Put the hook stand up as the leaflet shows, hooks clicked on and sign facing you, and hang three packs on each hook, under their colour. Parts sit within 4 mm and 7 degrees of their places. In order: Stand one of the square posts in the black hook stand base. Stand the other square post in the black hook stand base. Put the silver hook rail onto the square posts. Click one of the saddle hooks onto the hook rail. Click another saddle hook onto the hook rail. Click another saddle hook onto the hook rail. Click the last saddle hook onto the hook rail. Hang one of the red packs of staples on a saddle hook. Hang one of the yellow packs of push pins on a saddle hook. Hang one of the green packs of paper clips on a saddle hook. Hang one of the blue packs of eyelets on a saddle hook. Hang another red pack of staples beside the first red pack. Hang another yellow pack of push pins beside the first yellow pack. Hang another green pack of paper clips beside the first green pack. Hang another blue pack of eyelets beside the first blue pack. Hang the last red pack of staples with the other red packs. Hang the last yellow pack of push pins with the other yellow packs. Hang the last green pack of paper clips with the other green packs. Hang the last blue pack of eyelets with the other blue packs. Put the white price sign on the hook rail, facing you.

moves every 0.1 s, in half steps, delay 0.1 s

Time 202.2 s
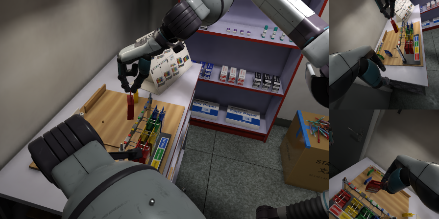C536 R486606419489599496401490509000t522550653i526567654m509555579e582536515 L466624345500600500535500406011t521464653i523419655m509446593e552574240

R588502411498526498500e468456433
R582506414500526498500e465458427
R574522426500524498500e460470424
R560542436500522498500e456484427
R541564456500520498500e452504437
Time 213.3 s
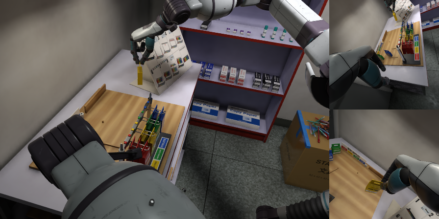C536 R486617495492600498401492512000t521550653i525567654m509555579e619554545 L466624345500600500535500406011t521464653i523419655m509446593e552575240

R526432420500510498500e483470485
R528450408500510500500e478462480
R532470397498510500500e471462475
R537484388498510500500e463470474
R538496385500510500500e449490475
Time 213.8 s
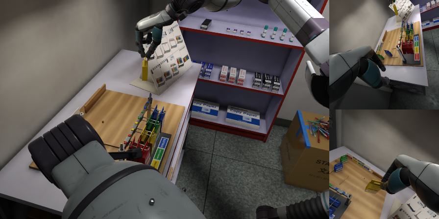C536 R493601473491600498403491521000t521550653i525567654m509555579e615547541 L466624345500600500535500406011t521464653i523419655m509446593e552574240

R540500383500510500500
R538502383498512498500
R538498381498510500500e436458447
R540500381500510500500e432454439
R540498381500510500500e431452431
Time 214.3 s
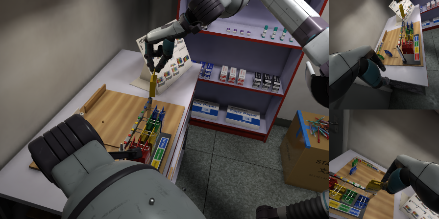C536 R503601444490599498405491530000t521550653i525567654m509555579e601541532 L466624345500600500535500406011t521464653i523419655m509446593e552574240

R538504385500510498500e427458424
R535510392500510500500e429462421
R530530409500510500500e435474430
R524550431498508500500e440494440
R516574454498506500500e446516457
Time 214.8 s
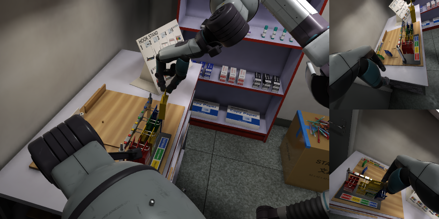C536 R512603417488599499408490539000t521550653i525567654m509555579e583531514 L466624345500600500535500406011t521464653i523419655m509446593e552574240

R510594476500506500500e448534471
R503606491500506498500e452548480
R498610498e457554485
R490596502498502500500e466550492
R483574505
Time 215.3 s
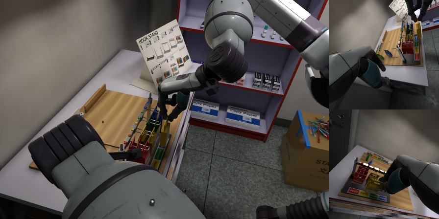C536 R514626410489599499410491543000t521550653i525567654m509555579e571540506 L466624345500600500535500406011t521464653i523419655m509446593e552575240

R481546507500502502500
R489520504
hold
hold
hold
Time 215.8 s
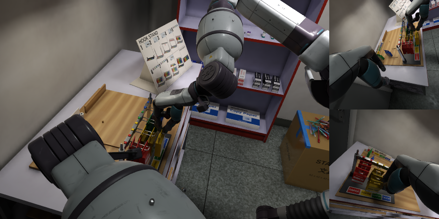C536 R511637411488599499411490544000t521550653i525567654m509555579e567546505 L466624345500600500535500406011t521464653i523419655m509446593e552574240

R492500503500502500500
R483502507498506498500
R479504508498510498500
R479502508500512500500
R480502504500512500500
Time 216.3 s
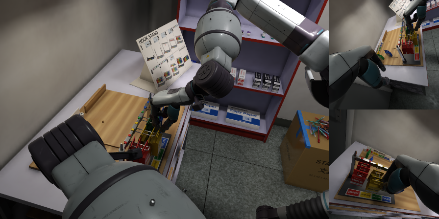C536 R508637412489599498413491548000t521550653i525567654m509555579e566547505 L466624345500600500535500406011t521464653i523419655m509446593e552574240

R478502502500510500500
R478502502e494496491
R478498504
hold
hold
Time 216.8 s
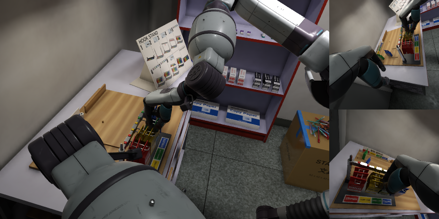C536 R503637413489599499416491553000t521550653i525567654m509555579e564547503 L466624345500600500535500406011t521464653i523419655m509446593e552574240

R504502501500494502500
R506504499500488500500
R502506502500482500500
R498506502500478500500
R498506502500482500500
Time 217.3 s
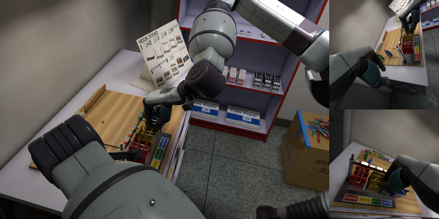C536 R503637413489599499412491547000t521550653i525567654m509555579e566548505 L466624345500600500535500406011t521464653i523419655m509446593e552574240

hold
hold
hold
hold
Rt500497500i500499500
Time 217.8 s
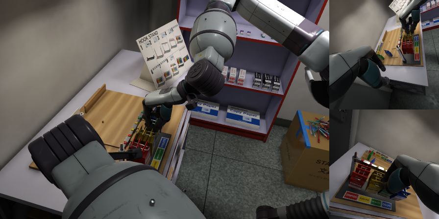C536 R503638413489599498409491540000t521550653i525567654m509555579e567549507 L466624345500600500535500406011t521464653i523419655m509446593e552574240

Rt502498499i500499500
Rt502498499i500499500
Rt503498500
Rt501495500
Rt500493501
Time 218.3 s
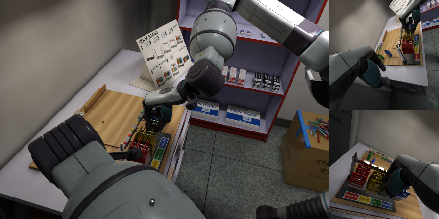C536 R503638413489599498409491540000t523546652i525567655m509555579e567549507 L466624345500600500535500406011t521464653i523419655m509446593e552574240

Rt499491502
Rt499491502i500501500
Rt498491501
Rt498495500
Rt498497500
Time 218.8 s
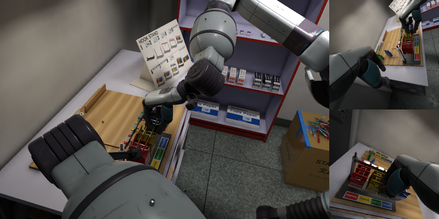C536 R503638413489599498409491540005t522536654i525567655m509555579e567549507 L466624345500600500535500406011t521464653i523419655m509446593e552574240

Rt498500499
Rt499501499
R498498500
R498492500t500501500
R498482500
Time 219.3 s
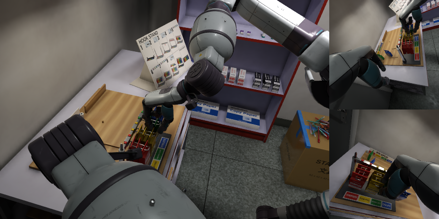C536 R503638413489599498409491540008t520533653i525567655m509555579e567549507 L466624345500600500535500406011t521464653i523419655m509446593e552574240

R500476500e508480501
R500468500
R500462500
R500466500
R500482500
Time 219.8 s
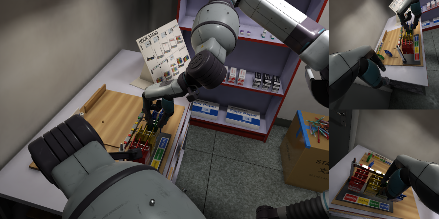C536 R502631413489599498409491540007t520534653i525567655m509555579e569545508 L466624345500600500535500406011t521464653i523419655m509446593e552574240

hold
R500500500
hold
R492498499500496500500t502507500i499509500m500499510
R451490501500480500500e505504507
R407482501502462500500e506506509
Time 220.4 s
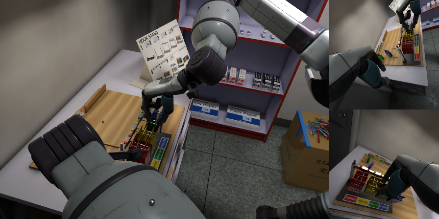C536 R502629413489599498409491539007t520535653i525569655m509555581e570544508 L466624345500600500535500406011t521464653i523419655m509446593e552574240

R378480502502450500500e504512511
R372482501500446500500m500500503e495522505
R372486501500446500500e488526500
R374490500500448502500m500500503e478530490
R376496500501448504500m500500502e468536479
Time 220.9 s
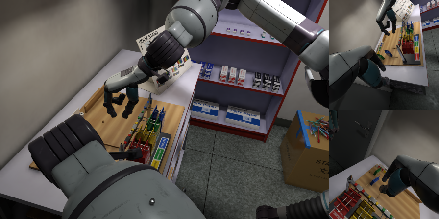C536 R472625413493600497400493496004t521540653i524576655m509554591e569547508 L466624345500600500535500406011t521464653i523419655m509446593e552574240

R380504499498450502500e461546473
R386516500498452502500e456560469
R394530501498454502500e454578468
R402544499501454504500e450594460
R406556499500452502500e446608447
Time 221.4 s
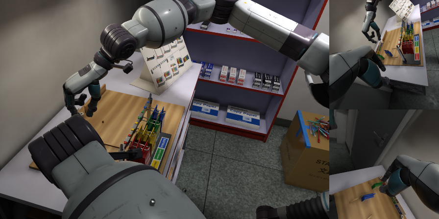C536 R444628413495600495411493456004t521540653i524576655m509554592e559559501 L466624345500600500535500406011t521464653i523419655m509446593e552574240

R410568498500454502500
R416574499500456502500
R426578497502458502500
R445576498502468502500
R467570496502480502500
